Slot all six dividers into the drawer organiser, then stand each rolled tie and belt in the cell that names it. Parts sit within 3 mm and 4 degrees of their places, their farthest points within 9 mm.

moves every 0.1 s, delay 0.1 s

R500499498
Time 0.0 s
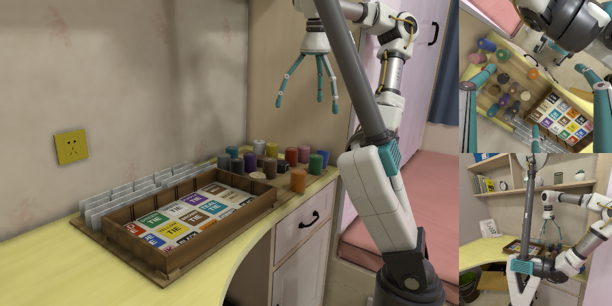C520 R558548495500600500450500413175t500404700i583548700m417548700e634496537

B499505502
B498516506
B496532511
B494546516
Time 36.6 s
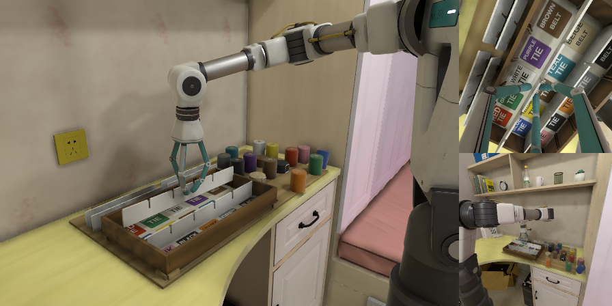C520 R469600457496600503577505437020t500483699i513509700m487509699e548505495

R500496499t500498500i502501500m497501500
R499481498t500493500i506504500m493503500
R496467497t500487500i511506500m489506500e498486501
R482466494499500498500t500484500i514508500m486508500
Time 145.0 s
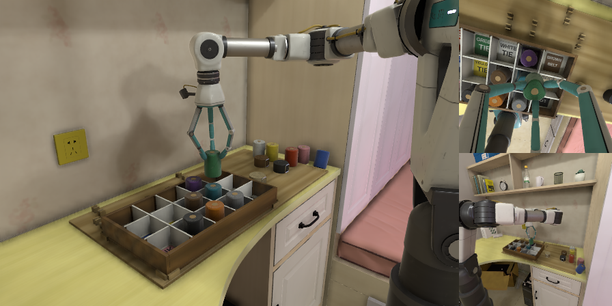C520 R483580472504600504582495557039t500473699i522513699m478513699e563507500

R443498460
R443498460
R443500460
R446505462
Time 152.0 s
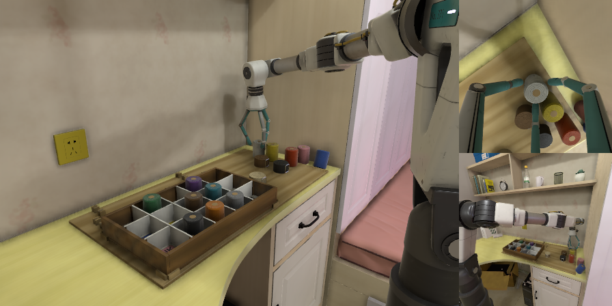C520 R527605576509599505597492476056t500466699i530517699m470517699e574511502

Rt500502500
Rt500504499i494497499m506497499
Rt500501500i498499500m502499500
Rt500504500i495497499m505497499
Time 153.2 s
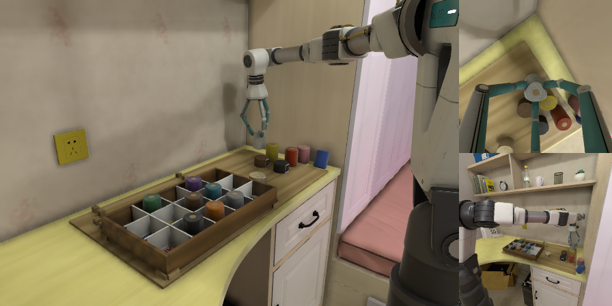C520 R527594576509599505597493476039t500474699i522513699m478513699e578506503

Ri500499500
hold
hold
Ri499500500
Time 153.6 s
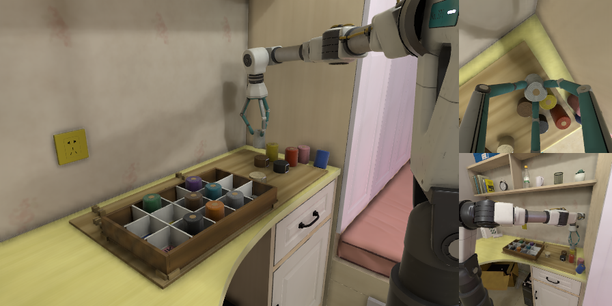C520 R527593576509599505597492476039t500474699i523513699m478513699e578506503

hold
R501498496
hold
hold
hold
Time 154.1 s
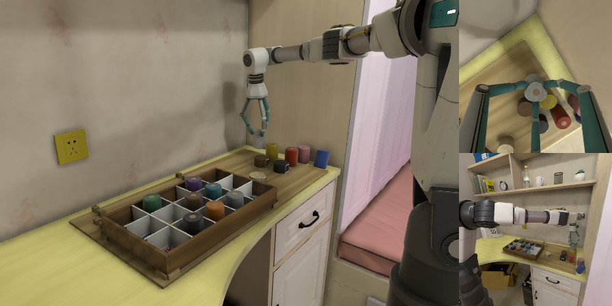C520 R527593576509599505597492477040t500474699i523513700m478513699e578506504

hold
R501483497
R498470493
R490460480
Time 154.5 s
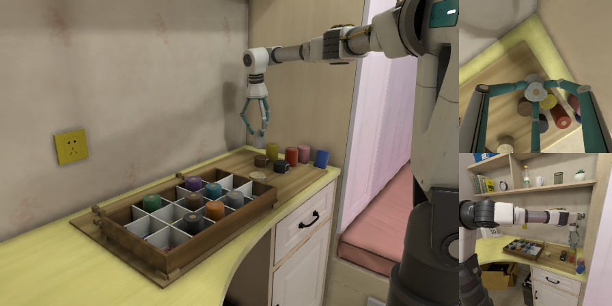C520 R527592576509599505597492476040t500474699i523513700m478513699e579506504

R481462464
R473473450e510491502
R468485443e507494500
R466495439
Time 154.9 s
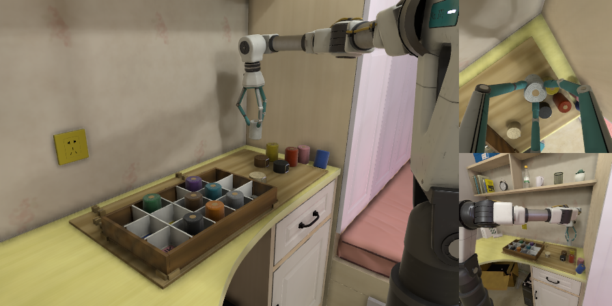C520 R522581567509599506597493476040t500474699i523513700m478513699e585501505

R465498438
R465499438
R465499438
R464498438
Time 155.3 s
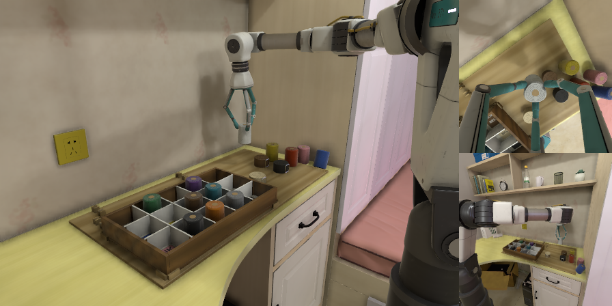C520 R510580547509599506597493476040t500474699i523513700m478513699e585500505

R464498438
R465498438
R465498439
R465498439
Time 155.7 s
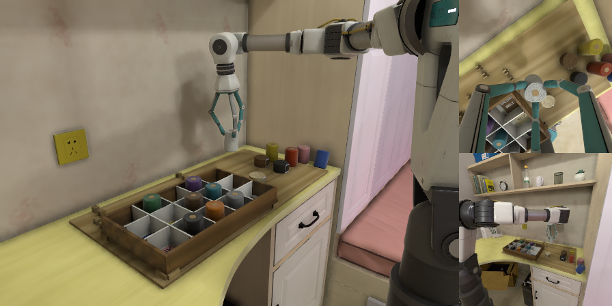C520 R497580526509599506597493476040t500474699i523513700m478513699e579503504

R465498439
R464499438
R465499438e462506490
R464498439
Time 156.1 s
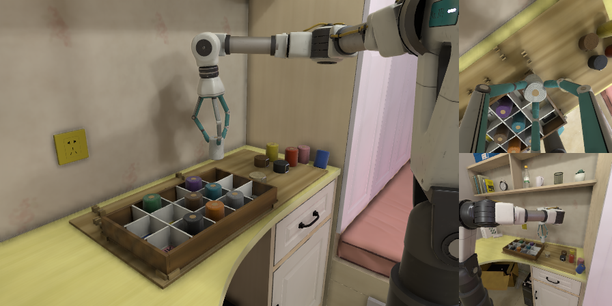C520 R485580506509599506597493476040t500474699i523513700m478513699e568506502

R465498439
R465498439
R465499439
R465500439
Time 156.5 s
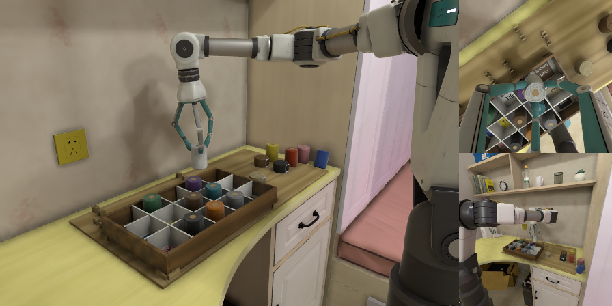C520 R473580485509599505597492476039t500474699i523513700m478513699e554508497

R466504441
R473517452
R481531466
R491542481
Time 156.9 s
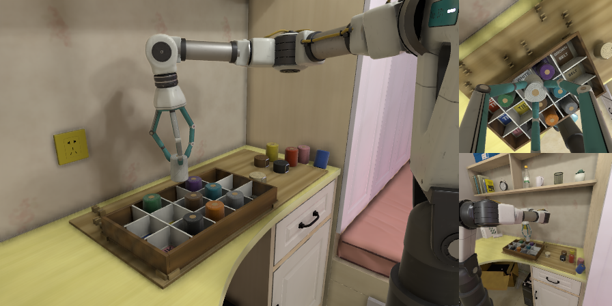C520 R461582466509599505597492476039t500474699i523513700m478513699e539511489

R497545492
R501540497
R501531499
R501519499
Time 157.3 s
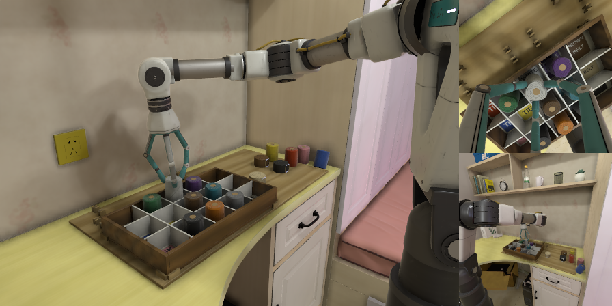C520 R458596461510599505597492476039t500474699i523513700m478513699e536517485

R500510499m500499500
R501504499t500498500i501501500m499501500
Rt500494500i505503500m495503500
Rt500492500i507504500m493504500
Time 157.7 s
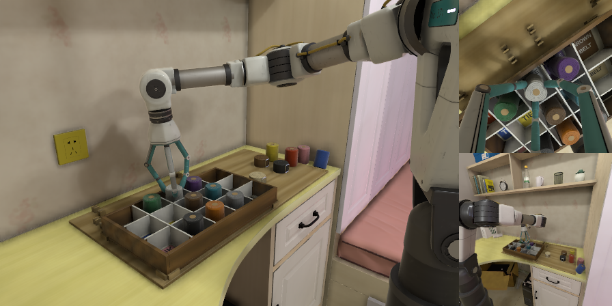C520 R458602461509599505597492477040t500474699i523513700m477513700e536520485

hold
hold
hold
hold
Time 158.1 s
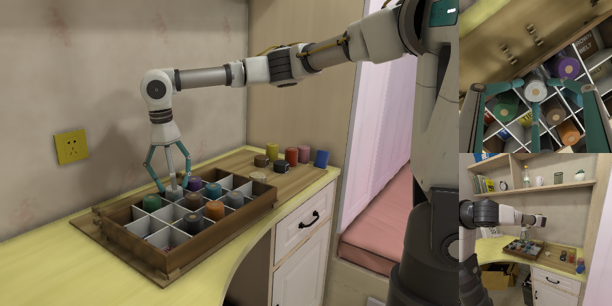C520 R458602461509599505597492476056t500466699i530517700m470517700e536520485

hold
hold
hold
R500499500
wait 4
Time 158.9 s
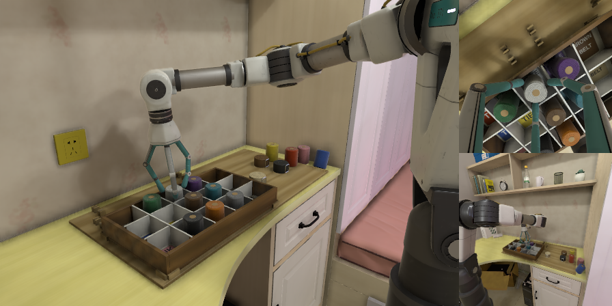C520 R458602462509599505597492476056t500466699i530517700m470517700e536520485

R502486499
R504474502t500498500i502501500m498501500
R513470515
R524476528t500498500
R534486542
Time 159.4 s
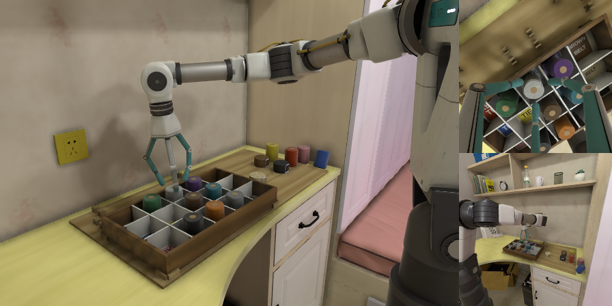C520 R459596463509599505597493476059t500464699i531518700m469518700e538517487

R540493549501500500500
R543498552
R543500552
R543500552
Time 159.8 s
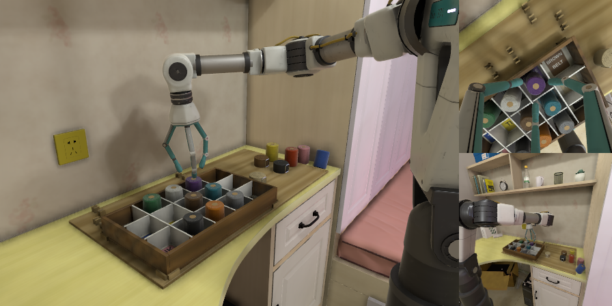C520 R471593479508599506597493476060t500464699i531518700m469518700e552514495

R542500552
R543499552501500501500
R543500552
R543499553
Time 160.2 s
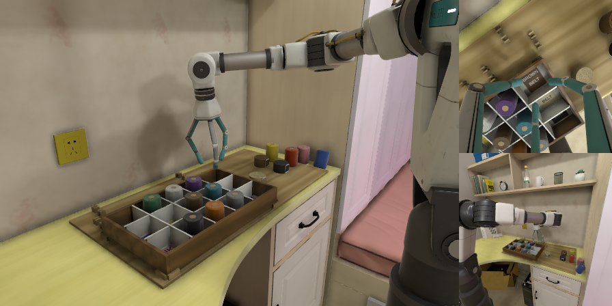C520 R486594497508599506597493476060t500464699i531518700m469518700e568510501

R543500553
R542499552
R543500552
R543499552
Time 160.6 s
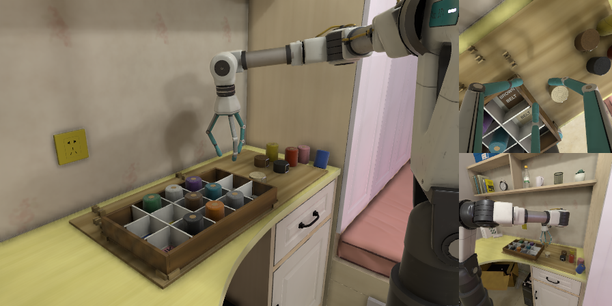C520 R500594515508599507597494476060t500464699i531518700m469518700e583506504

R543499552501500500500
R543499553
R543500552501500501500
R543500553
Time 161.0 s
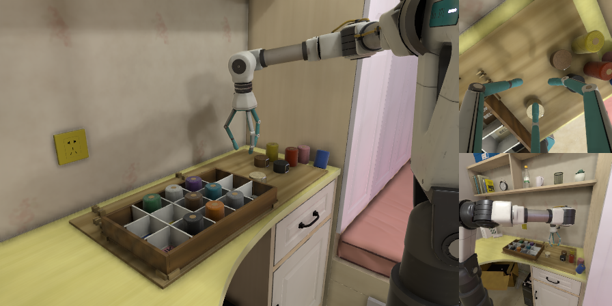C520 R514594534508599507597494477060t500464699i531518700m469518700e593502504

R543500552
R543499552501500500500
R541499551
R537499545
